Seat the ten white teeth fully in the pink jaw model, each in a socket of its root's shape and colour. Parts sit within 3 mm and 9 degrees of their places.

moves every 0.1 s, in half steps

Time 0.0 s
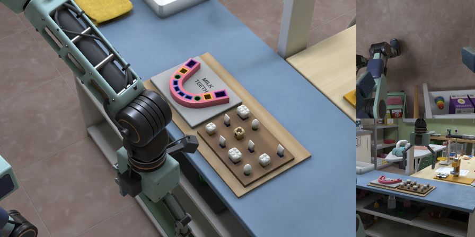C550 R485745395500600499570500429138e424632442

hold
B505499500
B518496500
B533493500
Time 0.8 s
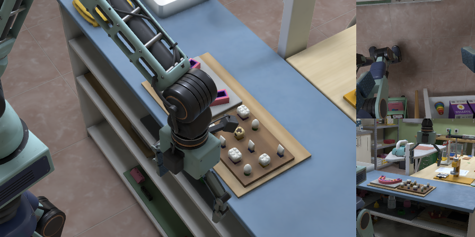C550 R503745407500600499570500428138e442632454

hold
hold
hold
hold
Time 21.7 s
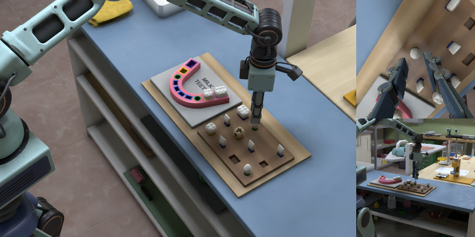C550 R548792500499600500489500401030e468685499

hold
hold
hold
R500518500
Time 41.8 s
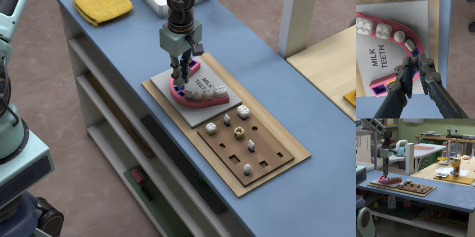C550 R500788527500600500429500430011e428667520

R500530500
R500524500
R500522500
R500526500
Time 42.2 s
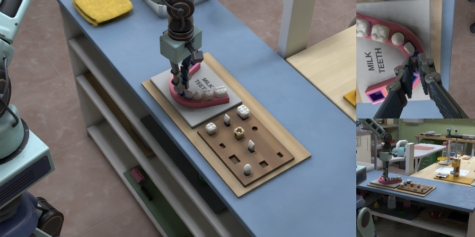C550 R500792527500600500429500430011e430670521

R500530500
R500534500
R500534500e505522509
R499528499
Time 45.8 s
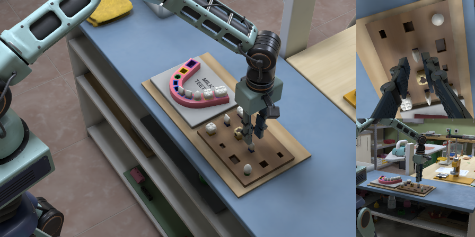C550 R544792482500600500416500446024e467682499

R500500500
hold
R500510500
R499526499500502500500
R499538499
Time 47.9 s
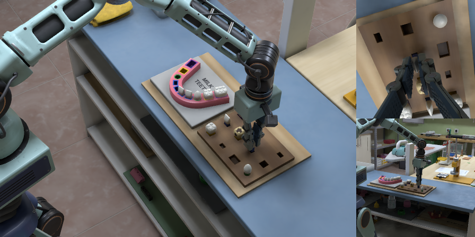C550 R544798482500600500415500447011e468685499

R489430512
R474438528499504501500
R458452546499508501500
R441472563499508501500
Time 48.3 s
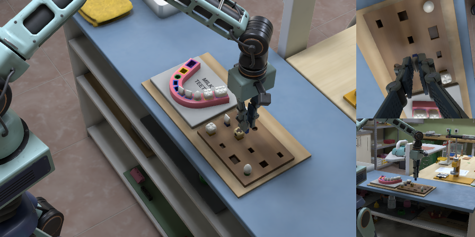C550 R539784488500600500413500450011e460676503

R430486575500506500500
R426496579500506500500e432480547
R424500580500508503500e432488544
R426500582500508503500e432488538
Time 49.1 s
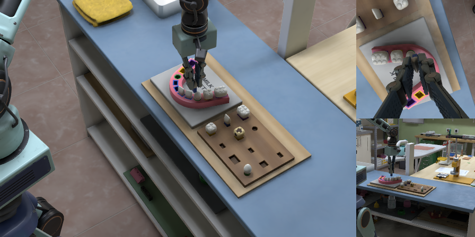C550 R506782522500600500408500460011e430668520

R445504559500506500500
R462506542501506501500
R477506526501504501500
R489504512
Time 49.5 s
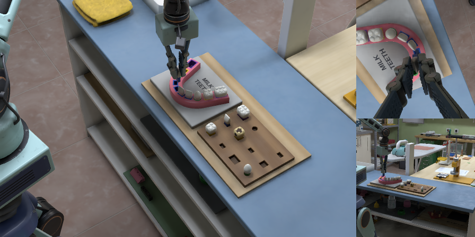C550 R498783532500600500407500464011e422668522

hold
hold
hold
R501516499500502500500
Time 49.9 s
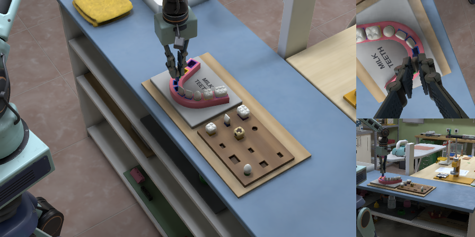C550 R497783532500600500407500464011e422668522

R501532499
R500536500e505524512
R500530500
R500524500
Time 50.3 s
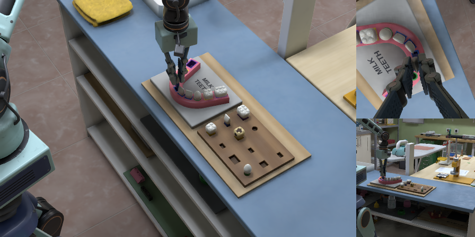C550 R497790532500600500406500465011e424672524

R501522501
R500524500
R500530500
R500534500
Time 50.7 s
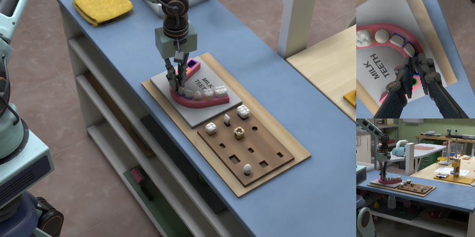C550 R497795532500600500406500465011e425675525

R500532500
R500528500
hold
hold
R500516500
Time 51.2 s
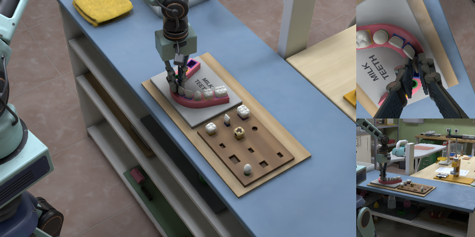C550 R497797532500600500406500465011e426676525

R500506500
R500502500
R500502500500500500513
hold
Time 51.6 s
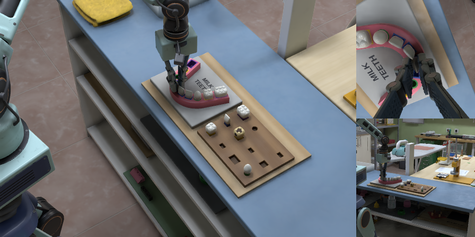C550 R497797532500600500406500465012e426676525

hold
hold
R500496500
R500480500
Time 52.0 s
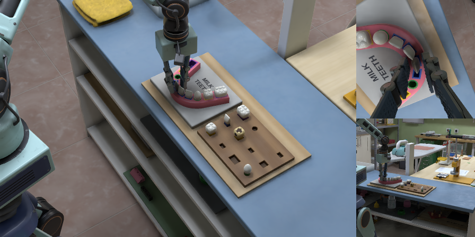C550 R497797532500600500406500465024e426675525

R500462500
R503456497500498500500
R512460489500496500500e496484493
R530474476500494500500
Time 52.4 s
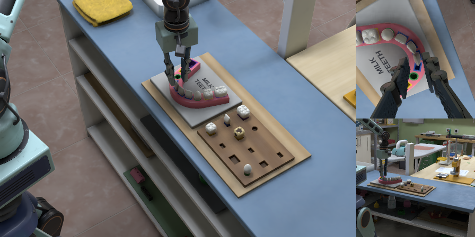C550 R498788531500600500407500463024e424671523

R546488462500490500500
R564498446500490500500
R576502435500490500500
R579506430500490500500
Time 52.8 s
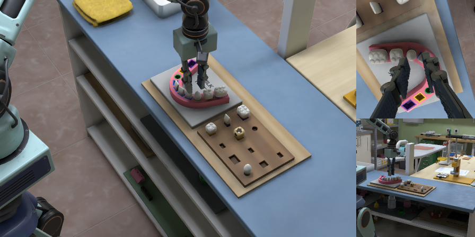C550 R511787520500600500410500457024e436671519

R578510431500488500500e570524473
R570516441500488500500
R560520450499490499500
R543518464500492497500
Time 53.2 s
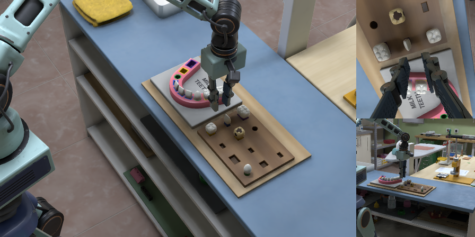C550 R527790507499600500414499449024e450677513

R525516477500494497500
R512508489
R503502497500500500500
hold
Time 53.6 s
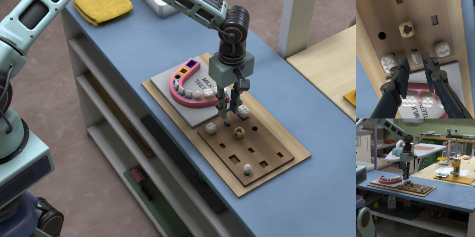C550 R530792504500600500415500447024e454679511

hold
R500518503
R500534503
R500542500
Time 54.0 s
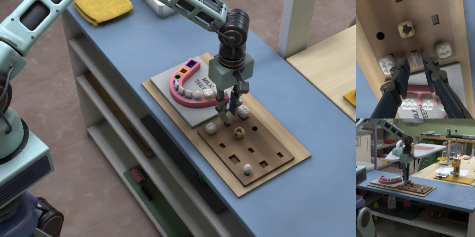C550 R530796504500600500415500447024e454681512

R500534500
R500522500
R501512501
hold
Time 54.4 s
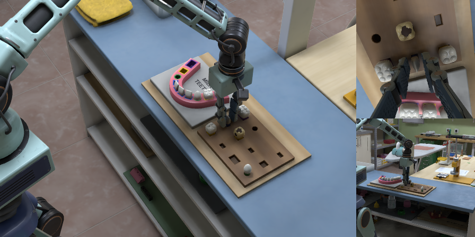C550 R530801504500600500415500447024e456684512

hold
R499500499500500500476
hold
R500500500
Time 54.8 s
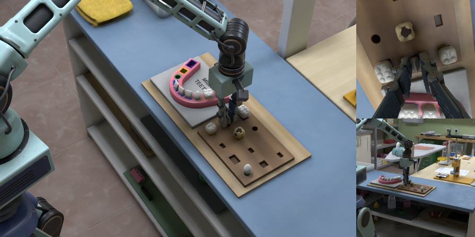C550 R530801504500600500415500447012e456684512

hold
hold
hold
R500496500
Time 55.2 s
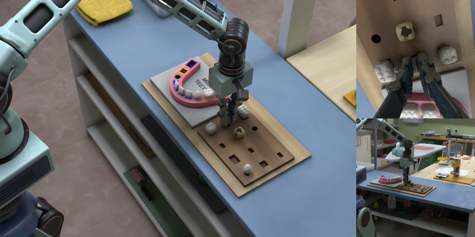C550 R530801504500600500415500447011e456684512

R500482500
R499462501e487482503
R496442504500504500500
R491432508500510500500
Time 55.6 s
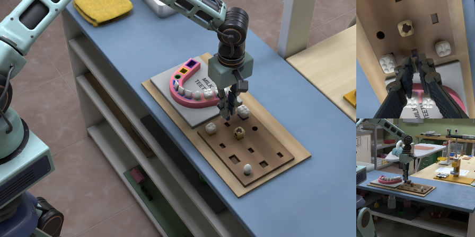C550 R530791505500600500414500449011e453680512

R477436523500518500500
R462452536499524501500
R449472554499526501500
R440486561499526501500e438490533
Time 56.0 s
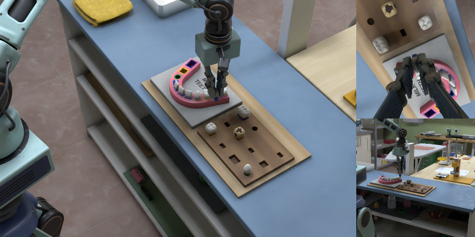C550 R522783512500600500407500463011e444672515

R434496564500526500500e437496534
R435500565500526500500e439498530
R435500565500526500500e440500526
R435500563500526503500e442500522
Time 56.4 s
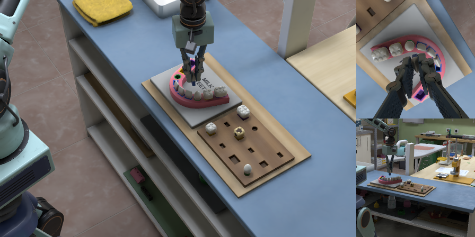C550 R506782528501600500401501485011e429672522

R441502557500526503500e448504519
R453506547500524500500e456506517
R467508532500520500500e470506511
R480506520501516501500e483506507
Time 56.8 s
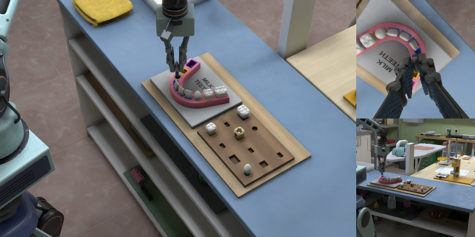C550 R497783537500600499400500501011e419673526

R492504509e493504504
R497502503500502500500e499500501
hold
hold
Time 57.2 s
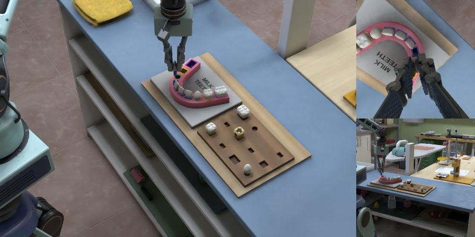C550 R496783538500600500400500504011e418673526

R501516499
R501532499
R500534500
R499528501
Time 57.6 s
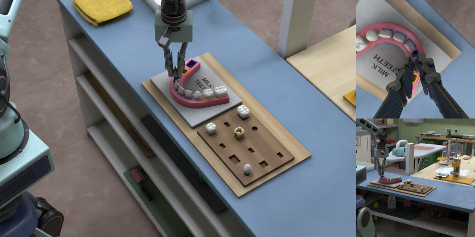C550 R496789538500600500400500504011e420676527

R500524500
R501524499
R500526500
R500530500
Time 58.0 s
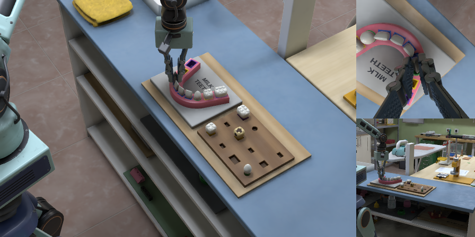C550 R496795538500600500400500504011e421678528

R500534500
R500534500
R500526500
hold
R500528500
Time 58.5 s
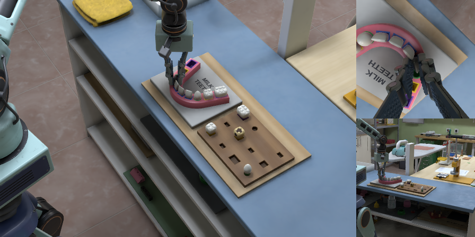C550 R496797538500600500400500504011e423680528

hold
R500526500
R500516500e496510504
R500506500e493506504
R500502500
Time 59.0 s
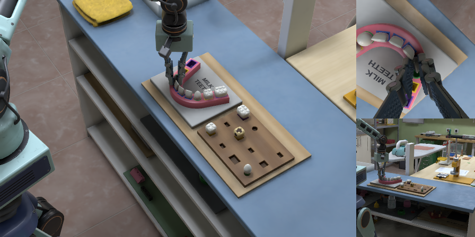C550 R496797538500600500400500504011e422681528

R500500500500498500519
hold
hold
hold
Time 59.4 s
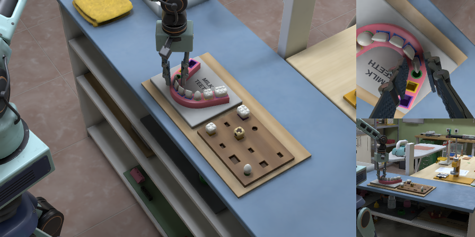C550 R496797538500600500400500503030e422680528

hold
hold
R500498500
R500482500
R500464500
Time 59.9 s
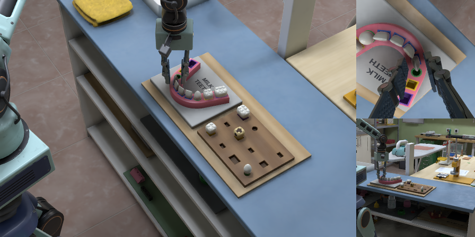C550 R496795538500600500400500503030e421679528

R502456496500494500500
R506460489500486500500
R517474474500476500500
R527488455500468500500
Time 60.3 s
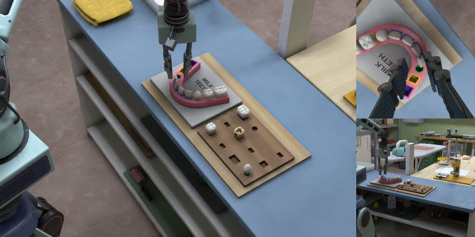C550 R499787534500600500401500489030e422673525

R536496438500464500500
R543498428500464500500e545490479
R546500425500464500500
R546502422500464500500
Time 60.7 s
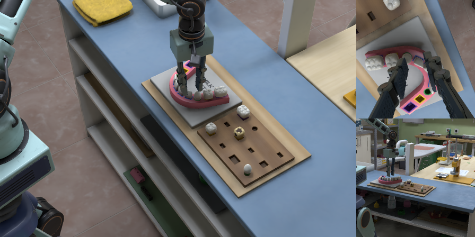C550 R507786520500600500406500466030e432670520

R546500422499466499500
R546500422499466499500
R547500424500464500500
R547500421500464500500e553500464
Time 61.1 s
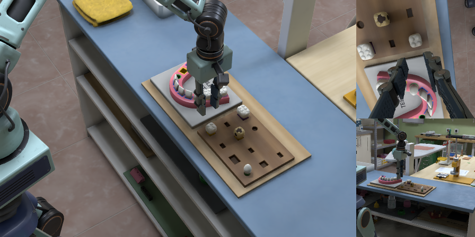C550 R518787501500600500420500440030e444668513

R546498422500464500500e549502465
R547498424499464499500
R547500424499464499500
R544502423500464500500
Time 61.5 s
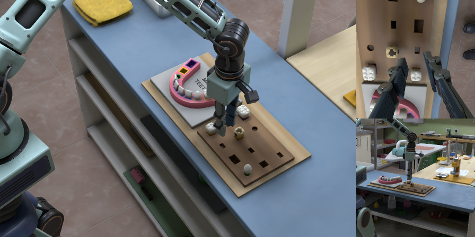C550 R528786484500600500440500420030e455669504

R546506422500464500500
R546510425501464499500
R540516433500464497500e544518459
R535518443499466499500
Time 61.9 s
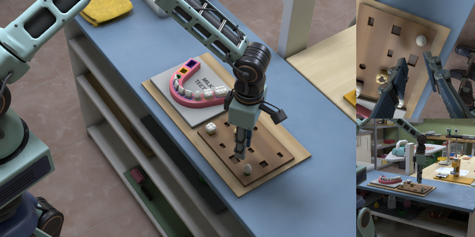C550 R537789470500600500461500408030e466671493

R525518462499472499500
R516514475500478500500
R506508489
hold
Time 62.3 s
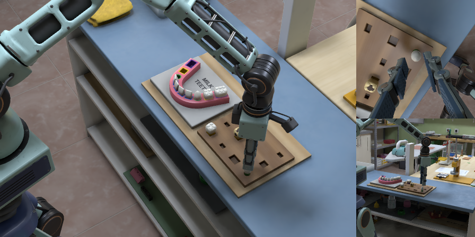C550 R540792464499600500476500403030e471674488

R499500501499500499500
hold
hold
R499518499
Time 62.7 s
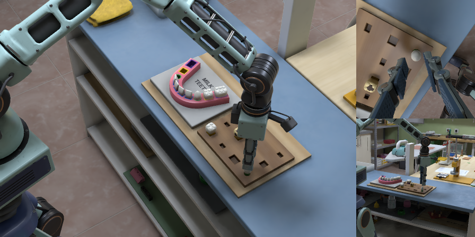C550 R540792464500600500476500403030e470674489

R499534499
R499540499
R499534501501500499500
R499524501
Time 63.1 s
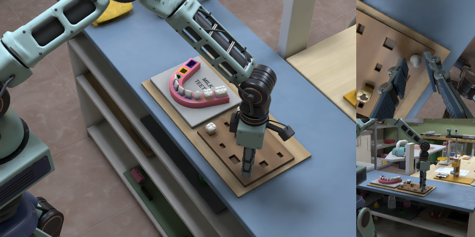C550 R540800464500600500476500403030e472678488

R501512499
R500504500
hold
hold
